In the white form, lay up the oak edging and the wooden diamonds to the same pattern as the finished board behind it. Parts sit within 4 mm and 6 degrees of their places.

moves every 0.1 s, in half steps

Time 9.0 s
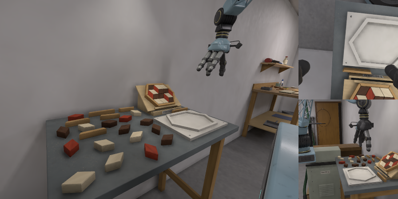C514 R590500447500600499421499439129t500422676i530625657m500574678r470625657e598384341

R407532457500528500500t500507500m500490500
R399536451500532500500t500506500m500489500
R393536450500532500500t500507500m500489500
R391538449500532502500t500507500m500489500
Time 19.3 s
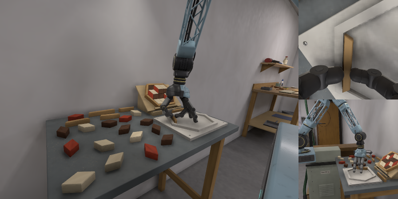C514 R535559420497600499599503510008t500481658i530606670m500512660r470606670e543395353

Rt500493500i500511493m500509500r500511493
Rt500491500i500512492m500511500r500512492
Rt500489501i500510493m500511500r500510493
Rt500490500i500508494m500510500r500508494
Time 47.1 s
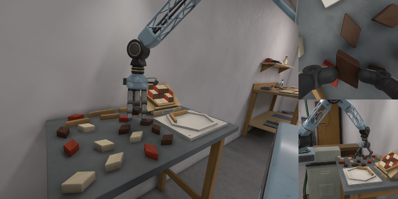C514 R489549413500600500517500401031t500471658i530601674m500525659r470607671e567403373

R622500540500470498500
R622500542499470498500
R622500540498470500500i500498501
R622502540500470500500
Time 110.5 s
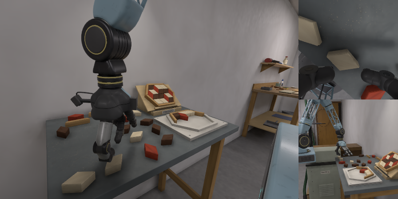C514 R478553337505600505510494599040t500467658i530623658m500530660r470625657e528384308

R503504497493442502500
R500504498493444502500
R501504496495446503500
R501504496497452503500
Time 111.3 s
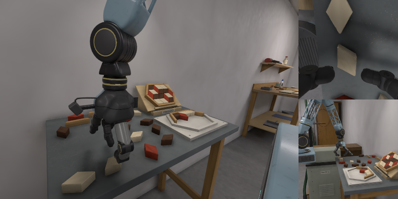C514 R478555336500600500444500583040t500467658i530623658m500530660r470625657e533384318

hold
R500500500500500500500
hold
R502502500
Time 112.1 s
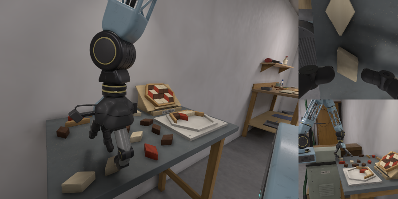C514 R478560336500600500443500582040t500467658i530623658m500530660r470625657e529387320

R500522498
R500514498
hold
hold
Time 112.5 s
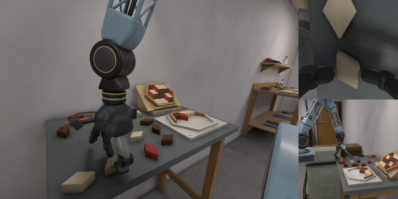C514 R478563336500600500443500582040t500467658i530623658m500530660r470625657e526389321

hold
Rt500506500m500497500
Rt500508500m500493500
Rm500490500
Rt500504500m500495500
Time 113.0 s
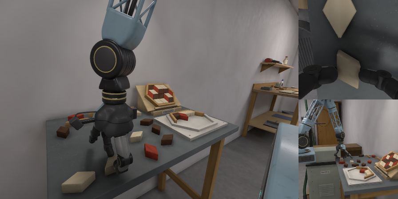C514 R478563336500600500443500582031t500472658i530623658m500526660r470625657e526389321

Rt500499499i500501499m500499499
Rt500501498i500499501m500496497r500496504
Rt500502498i500494505m500494497r500493506
Ri500491507r500493506
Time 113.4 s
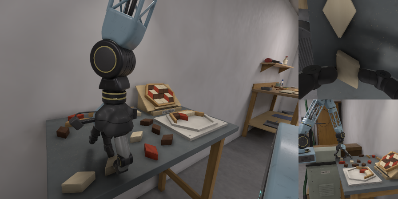C514 R478563336500600500443500582031t500471658i530621660m500525660r470622660e526389321

R502496500t500504498i500491507m500494498r500492506
R502490500i500492506r500492506
R500476500i500492505r500492506
R500460502i500492505m500493498r500492505
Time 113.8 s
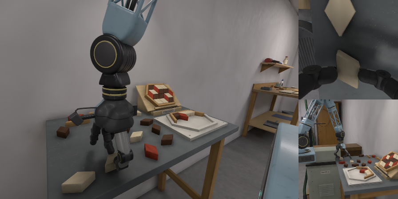C514 R478559336500600500443500582031t500471658i530609669m500525660r470611668e528387320

R511448513500490500500i500493504r500492505
R526446531500472500500i500493504r500493504
R542458549500458500500i500494503r500493504
R551478562500454500500i500495503r500494503
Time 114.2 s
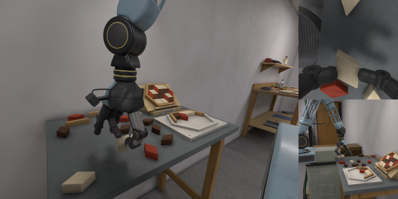C514 R484549344499600500425499567030t500471658i530601674m500525660r470602673e541382320

R554494568500452498500i500496502r500495502
R555500571500452498500
R557500571500452498500m500493497r500496502
R557500569500452498500i500498501r500496502
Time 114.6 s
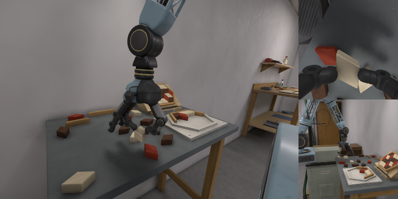C514 R497549359500600500407500536030t500471658i530598675m500525660r470597675e549381327

R557500571502450499500
R558500574502450500500
R561498572500450500500
R560500574500450498500
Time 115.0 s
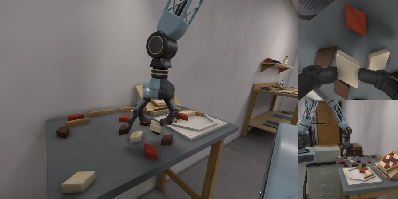C514 R509549375499600500400499498030t500471658i530596676m500525660r470595676e558382335

R558500574500448498500
R560500576502448499500e550510541
R564500577502446499500e554512542
R564500577500444498500e554514542
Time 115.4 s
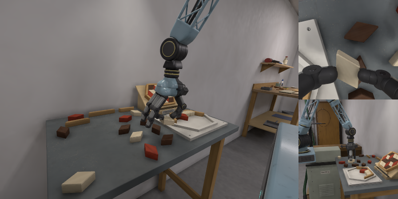C514 R523549391500600500409500458030t500471658i530596676m500525660r470595677e569384344

R563500581500444500500e554516540
R567502582500444500500e556518540
R569502582502442499500e560522541
R567502582502442499500e562524540
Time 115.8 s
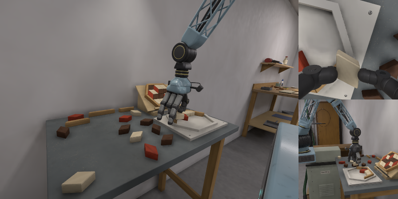C514 R537549409500600500436500423030t500471658i530596676m500525660r470595677e582389353

R557504571502452499500e553524535
R544506556500462498500e541522528
R530506538500472500500e526516519
R519502523502484500500e516508510
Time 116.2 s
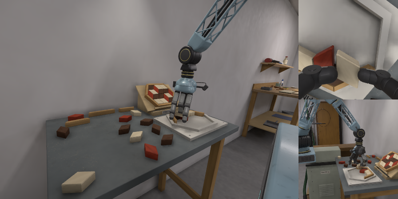C514 R545551420500600499457499410030t500471658i530596676m500525660r470595677e592394360

R510500511502492499500e507502504
R501500502e500500502
Re496500499
hold
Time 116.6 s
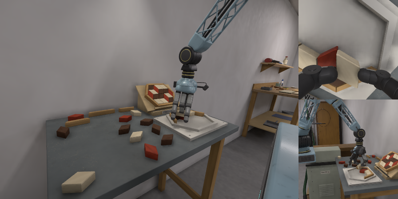C514 R546551421500600500460500408030t500471658i530596676m500525660r470595677e593394361

hold
R500502502496502501500t500503499m500494497r500501499
R500508502492502500500i500501499m500495497r500502499
R500518502i500503498r500504498
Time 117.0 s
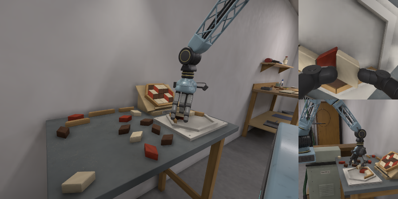C514 R546552421500600497459497409030t500471658i530597676m500525660r470596676e594395362

R498524500498500500500i500504497m500496498r500506497
R498522501t500502499i500505497r500506497
R499520504i500505497r500506497
R501514506i500505498r500505498
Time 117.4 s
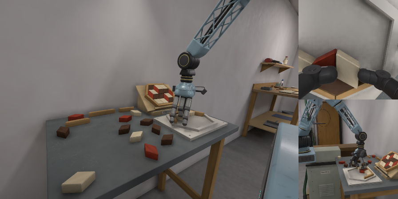C514 R546556422500600496459497409030t500471658i530601673m500525660r470602673e594398366

R499508506i500504498r500504498
hold
Ri500502499r500502499
hold
Rr500501499
R500500500m500497499
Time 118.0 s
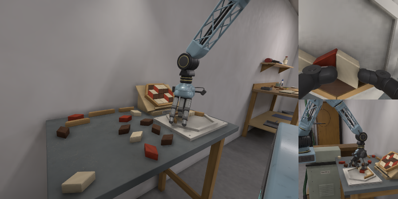C514 R546558422500600496459497409031t500471658i530607670m500525660r470606670e593399367

Rt500501500m500499500
Rt500499500m500501500
hold
Rt500498500
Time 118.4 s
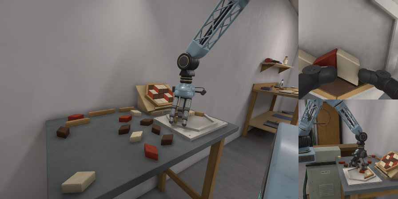C514 R546558423500600496459497409032t500471658i530607670m500526660r470607670e593399368

Rt500496500i500508494m500505500r500509495
Ri500513491r500512492
R500494500i500514490r500513490
R500486498t500499500i500510492r500505496
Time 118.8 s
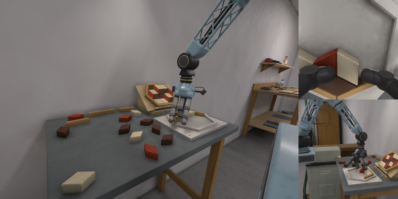C514 R546557423500600496459497409039t500467658i530620661m500530660r470617664e593399367

R495476488500504500500i500506495r500509492
R484470473500510500500
R469474449500520500500r500505496
R456486426500530500500r500505496
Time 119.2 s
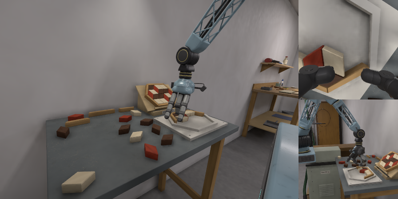C514 R542552417500600497452497412040t500467658i530624657m500530660r470622660e591394361

R444496408500538498500
R436498398502544499500r500501499
R435500394502546500500r500501499
R437500394500544500500
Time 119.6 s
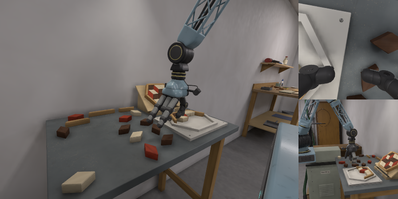C514 R528551392500600499424499435040t500467658i530624657m500530660r470623658e577387350

R439500401500542500500r500502498
R442500406500540500500
R447502411500538502500
R450504416500536502500
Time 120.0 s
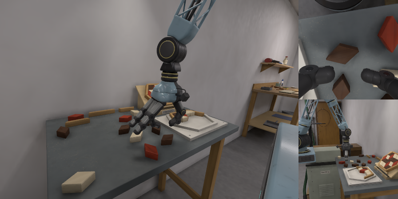C514 R516551372500600499408500461040t500467658i530624657m500530660r470623659e565383339

R452506418500534500500
R454508425500532500500e464498477
R459512432500528502500e466500486
R469512449500522502500r500503497e470502489
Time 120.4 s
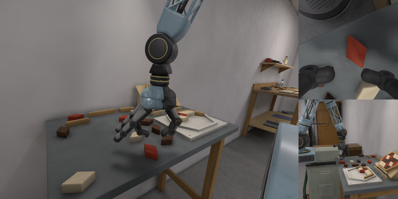C514 R506553357500600500401500483040t500467658i530624657m500530660r470623659e556381333

R481510467500514502500e477502492
R490506483500508502500e488502497
Re498502501
R500502500498500500500
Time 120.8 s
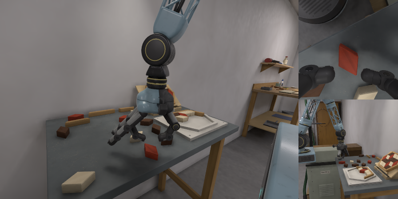C514 R504555353500600500401500488040t500467658i530624657m500530660r470622659e553382331

R500500500
hold
R500510498
R499526496500498500500
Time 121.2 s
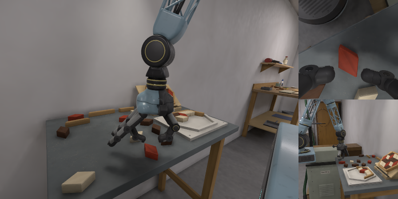C514 R505556353500600500401500488040t500467658i530624657m500530660r470622659e552382332

R499534498
R499532498
R500524500
R500516500
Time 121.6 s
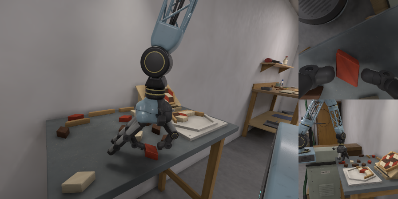C514 R504562353500600500401500488040t500467658i530624657m500530660r470622659e546386337

R500508500
hold
hold
Rt500501500r500502498
Rt500505500m500496500
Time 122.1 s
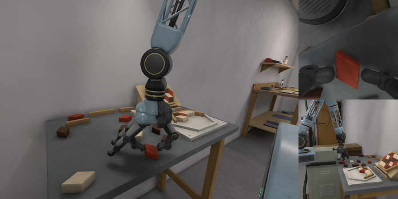C514 R504563353500600500401500488039t500468658i530624657m500530660r470622660e545386337

Rt500508500m500493500
Rt500510500m500490500
Rt500500499m500499499
Rt500500498i500496503m500497497r500501499
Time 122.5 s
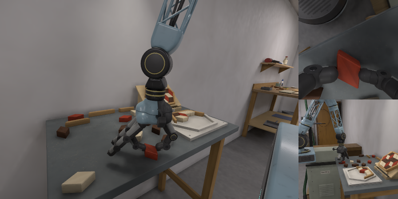C514 R504563353500600500401500488031t500472658i530624657m500526660r470621660e545386337

Rt500501498i500493506m500495497r500497503
R500496500t500502499i500493506r500495504
R500488500t500503499i500492506r500495504
R502474500t500504499i500492506m500495499r500495504
